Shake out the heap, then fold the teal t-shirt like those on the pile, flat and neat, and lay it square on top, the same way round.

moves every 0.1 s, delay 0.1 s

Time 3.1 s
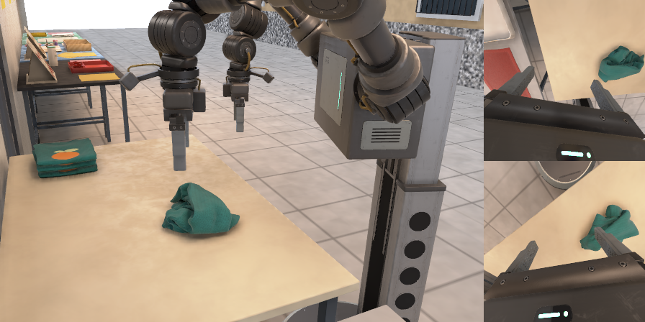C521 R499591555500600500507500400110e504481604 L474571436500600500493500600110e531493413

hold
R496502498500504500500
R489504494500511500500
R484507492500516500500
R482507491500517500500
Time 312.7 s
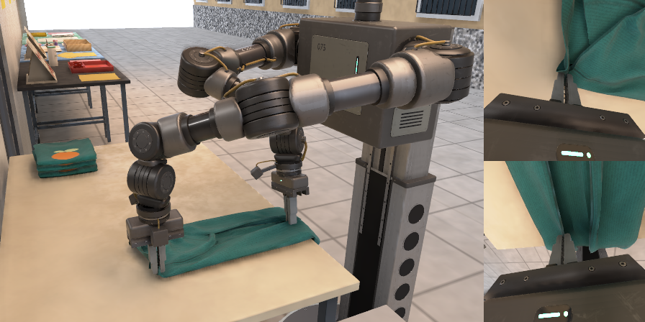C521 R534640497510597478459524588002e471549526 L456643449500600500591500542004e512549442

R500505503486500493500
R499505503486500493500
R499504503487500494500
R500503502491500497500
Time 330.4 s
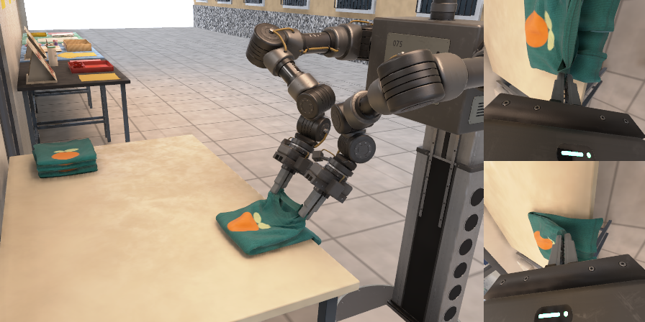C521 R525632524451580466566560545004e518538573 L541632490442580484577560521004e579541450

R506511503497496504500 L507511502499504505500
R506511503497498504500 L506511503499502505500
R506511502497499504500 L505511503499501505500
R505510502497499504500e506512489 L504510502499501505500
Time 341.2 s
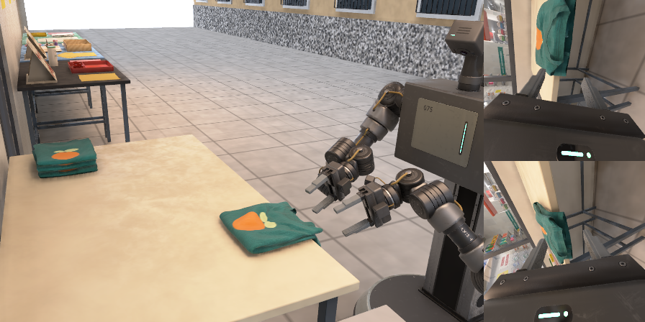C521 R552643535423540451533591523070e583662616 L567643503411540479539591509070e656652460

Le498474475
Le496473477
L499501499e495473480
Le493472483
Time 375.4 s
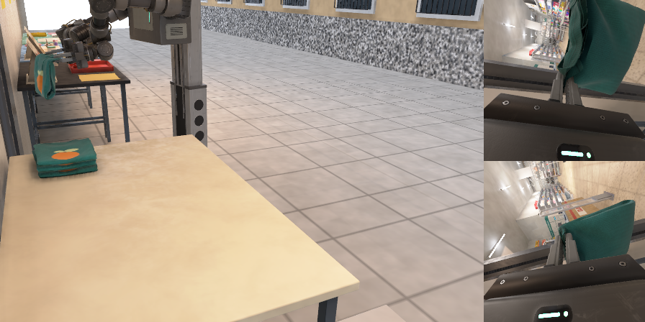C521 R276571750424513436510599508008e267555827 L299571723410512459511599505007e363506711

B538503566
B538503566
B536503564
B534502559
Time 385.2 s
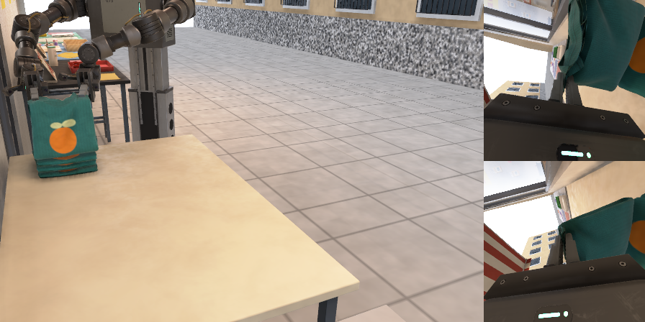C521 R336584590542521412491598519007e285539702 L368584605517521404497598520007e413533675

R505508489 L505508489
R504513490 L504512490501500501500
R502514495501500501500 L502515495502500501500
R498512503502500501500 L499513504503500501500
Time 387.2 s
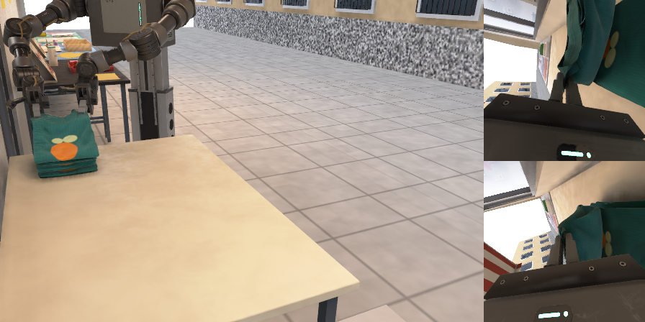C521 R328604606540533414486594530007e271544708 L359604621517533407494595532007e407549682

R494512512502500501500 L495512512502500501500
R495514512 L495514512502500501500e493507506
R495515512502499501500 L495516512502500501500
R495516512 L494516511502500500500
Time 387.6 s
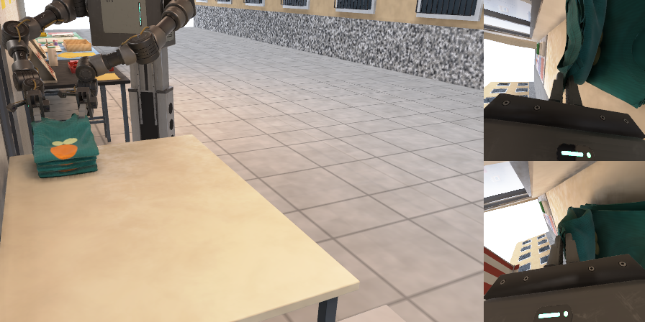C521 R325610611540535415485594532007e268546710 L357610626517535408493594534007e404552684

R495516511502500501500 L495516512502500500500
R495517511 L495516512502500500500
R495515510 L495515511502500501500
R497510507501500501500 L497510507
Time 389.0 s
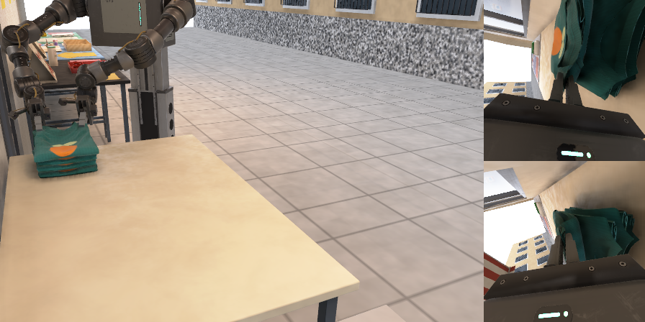C521 R322619617539538416484593534007e266551713 L354619632517537409493593537007e401557688

R497506505 L496507506
R497506505 L497507506
R497508505 L498508505
R497509505 L498508505
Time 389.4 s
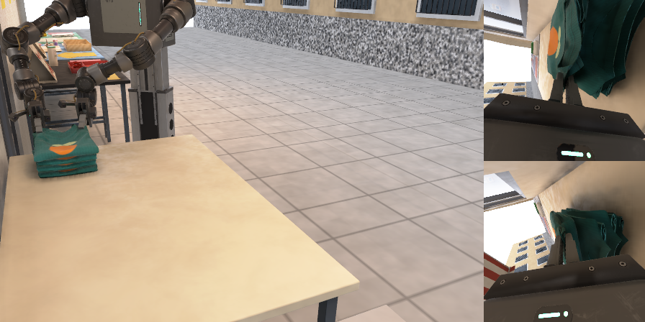C521 R321622619539538416484593534007e265553714 L353622634517537409493593537007e399559690

R497510505 L498509505
R498509505e498511506 L498509505
R499509504e499511506 L498509504
R499508503e501508504 L499508502
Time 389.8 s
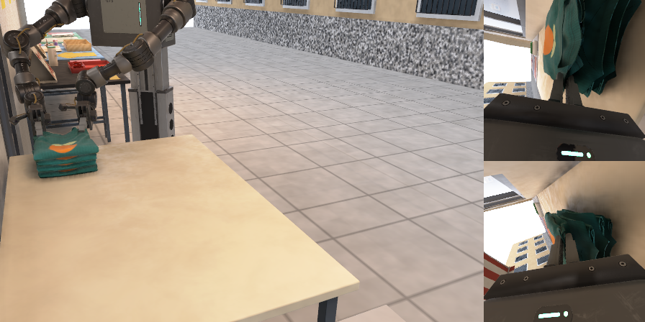C521 R320626621539538416484593534007e265557716 L352625636517537409493593537007e397561692

R499508501e504506501 L499508501
R500509501 L500508501
L500506501
hold
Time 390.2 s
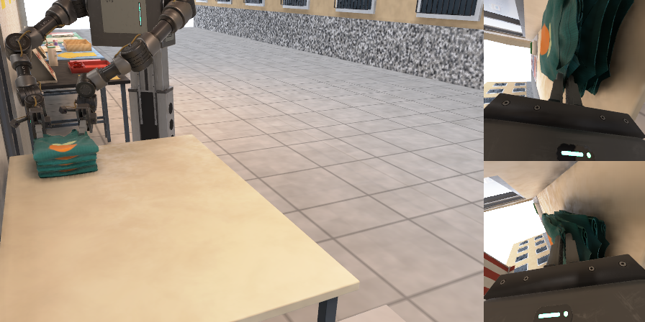C521 R320628622540537416484593533007e266559717 L352628637517536408493593536007e396561693

R500503500
hold
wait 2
R500499500 L500498500
R500496500 L500496501
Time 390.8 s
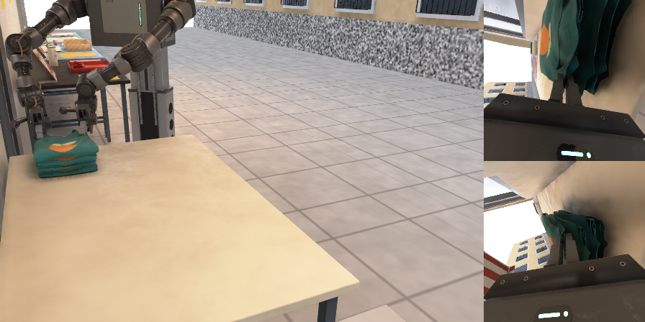C521 R320628622540537416484593533007e266559717 L352628637517537408493593536007e396561693

R500493500 L500494501
R500492500500500500517 L500493501500500500517
hold
hold
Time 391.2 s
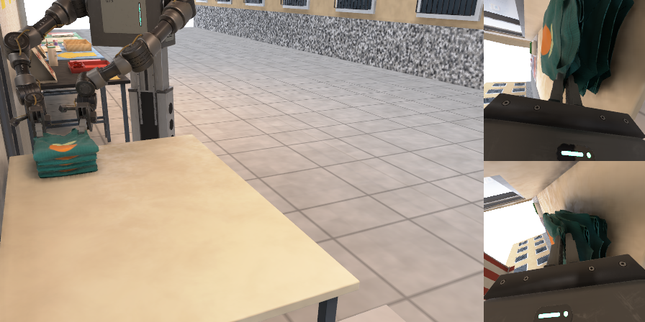C521 R319626622539537416484593534021e264557717 L352626637517537409493593537007e397561692

hold
R500500500
R499500503 L499500503
R497500507 L497500507
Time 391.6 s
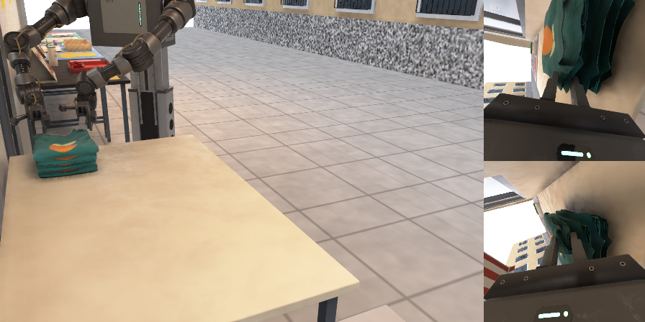C521 R319626622540537416484593534024e264557717 L352626637517537409493593537024e397561692

R496500509 L495500510
R495501510 L495500510
R495501509 L496501509e495503505
R496501509 L497501508
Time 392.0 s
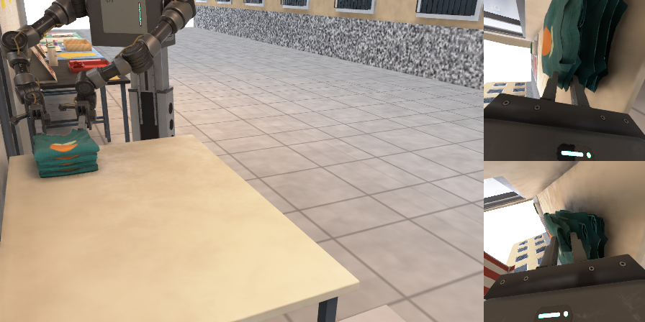C521 R318626625539537416484593534024e261556719 L350626641517537409493593537024e396563694

R496501509 L496501508
R496501508 L496501508
R496501508 L496501509
R496500508 L496500509
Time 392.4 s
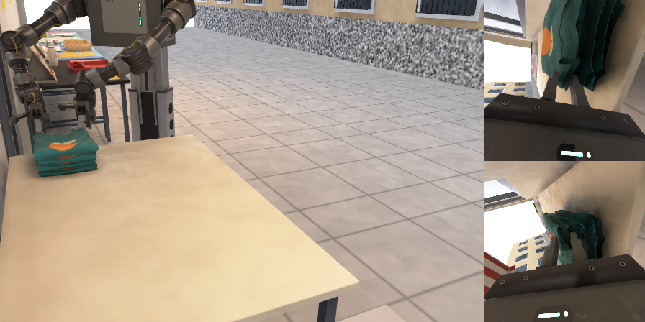C521 R316626629539537416484593534024e258556721 L348626644517537409493593536023e395564695

R496500509 L496500509
R496499509 L496499508
R496499509 L496499508
R496499509 L496499509
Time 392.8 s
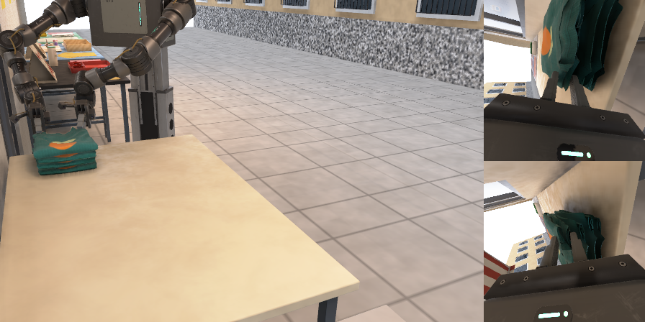C521 R315626632539537416484593534024e255556723 L347626647517537409493593537024e394566697

R496499508e494496502 L496499509
R496499508 L496499509
R498499505
R499499502 L499500502
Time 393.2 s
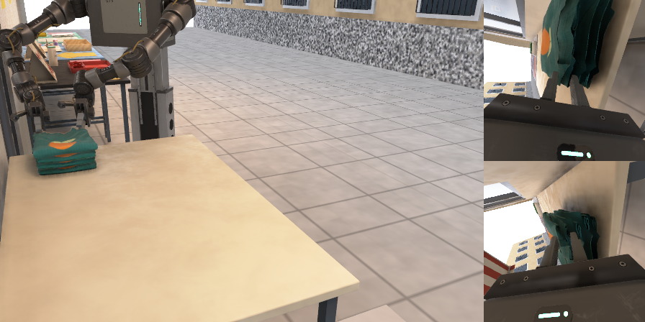C521 R313626636539538416484593534024e253554724 L345625651517537409493593537024e394569699

hold
hold
hold
B496500500
B484500500
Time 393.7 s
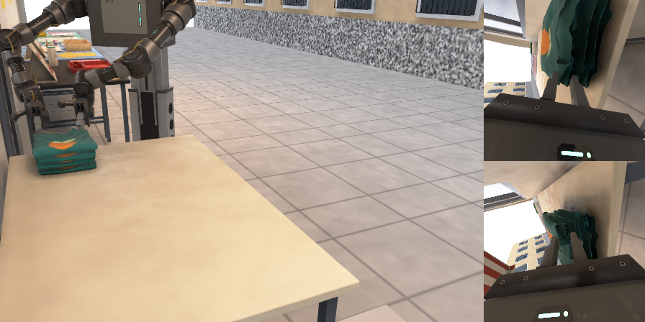C521 R313626636539537416484593534024e253554724 L345626651517537409493593537024e394568699

B468500500
B455500501
B451500501
B454500501
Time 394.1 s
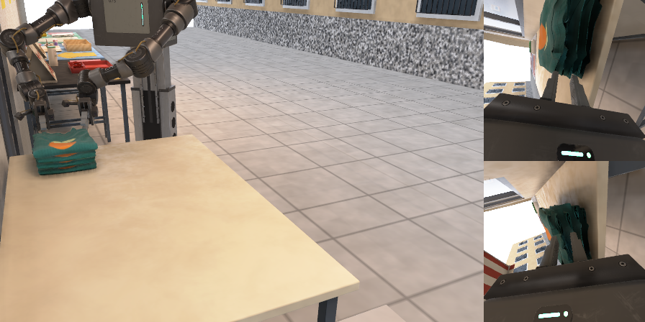C521 R315626649540538416484593534024e256554741 L348626665517537409493593537024e397569716

B464500500
B480500500
hold
hold
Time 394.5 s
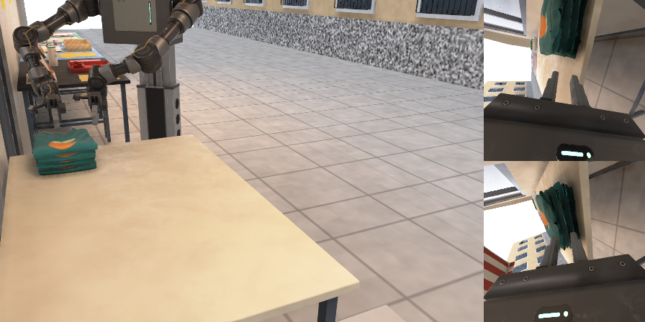C521 R318625663539537416484593533024e258554750 L350625679517537409493593536024e399568726

hold
hold
hold
hold
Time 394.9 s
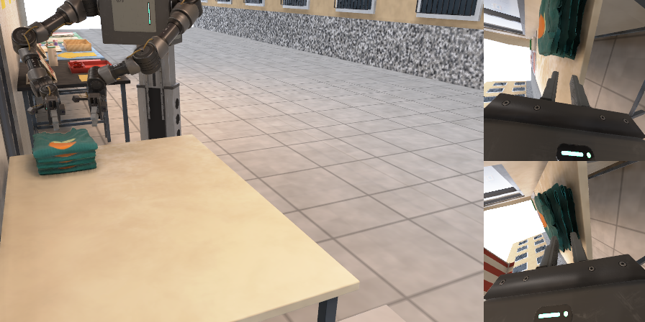C521 R318625662540537416484593534024e258554750 L350625677517537409493593536024e399568725

hold
R500500499500500500517 L500500500500500500517
R501493503 L501493503
R503486507500500500534 L503486507500500500535
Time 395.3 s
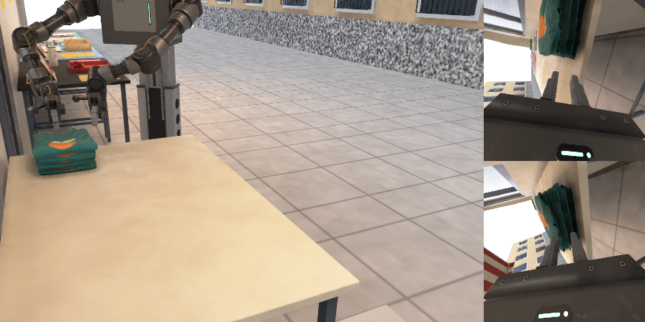C521 R318625662540537416484593534024e257554750 L350625677517537409493593537030e400569726

R504482509 L504483509e518513500
R504482509500500500536 L504483508500500500523e519513501
R503483508 L504483507e517512502
R503483508500500500525 L503483507499500500520e514511503
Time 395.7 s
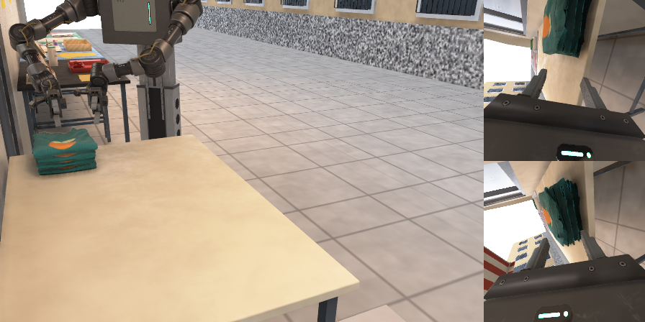C521 R319618666539537416484593534075e253549751 L351619681517538409493593537075e407574726

R504483508 L503482508e514510502
R503483508500500500521 L503482509499500500521e514507500
R504482508 L504482508e516500493
R504484508 L504484507e516493488
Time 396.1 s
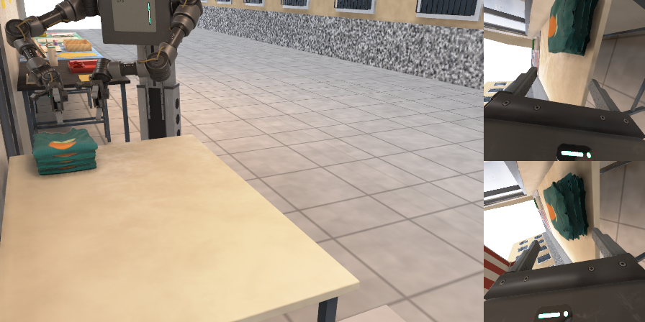C521 R320611669539538416484593534110e250545752 L352611684517537409493593536110e413577726

R502490504 L503490504500500500500e511493490
R500496502 Le504497495
R500499500
L499500500
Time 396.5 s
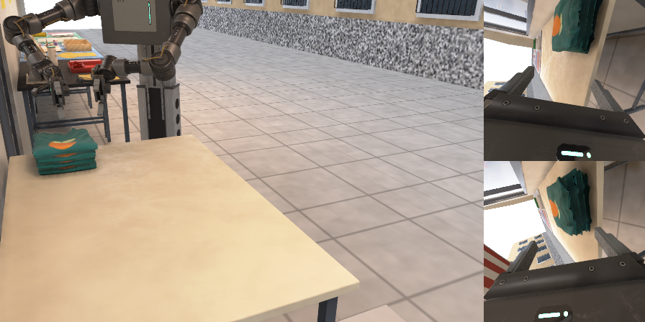C521 R321608671539538416484593534110e249543753 L353608686517537409493593536110e416575723

hold
hold
hold
hold
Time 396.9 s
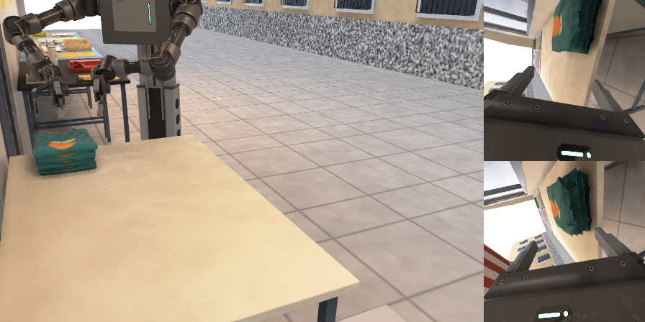C521 R321608671539538416484593534110e249543753 L353608686517537409493593536110e416575723

hold
hold
hold
hold
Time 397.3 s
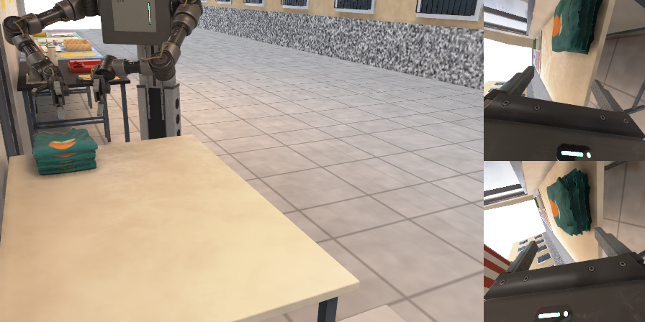C521 R321608671539538416484593534110e249543753 L353608686517537409493593536110e416575723

hold
hold
hold
hold
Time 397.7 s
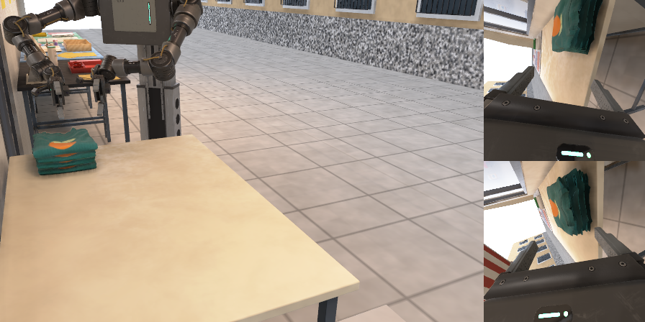C521 R321608671539538416484593534110e249543753 L353608686517537409493593536110e416575723

done
